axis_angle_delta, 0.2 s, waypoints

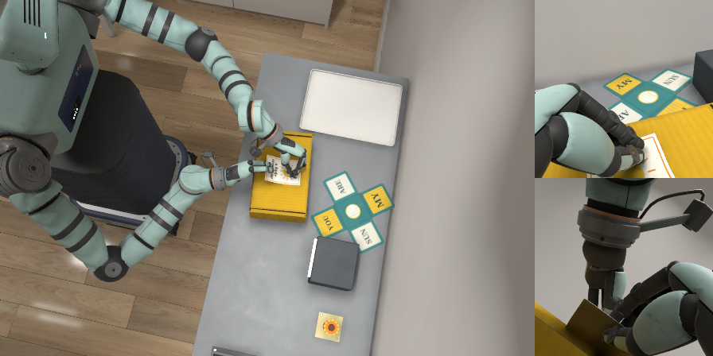R 609 -59 111, 82 34 -46, 46 7 88, 0, tips 12 31 104, 17 44 104, 4 44 104. L 677 -57 100, 16 -55 -82, -96 -28 0, 0, tips 12 -34 104, 18 -42 105, 4 -39 103. Base. Camera 684 -408 1280, -6 27 -96, 98 21 0

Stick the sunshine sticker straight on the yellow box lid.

right position: 0.1 0.0 0.0; rotation: -0.27 0.79 -0.55 0.1; gripper: 0.7; thumb: 0.0 -0.4 0.0; index: 0.0 0.5 0.1; middle: 0.0 0.5 0.1
left position: 0.0 0.0 -0.6; rotation: 0.31 0.95 0.08 0.3; thumb: 0.0 -0.4 -0.1; index: 0.0 0.3 -0.1; middle: 0.0 -0.1 0.1
base: 0.0 0.0 0.0
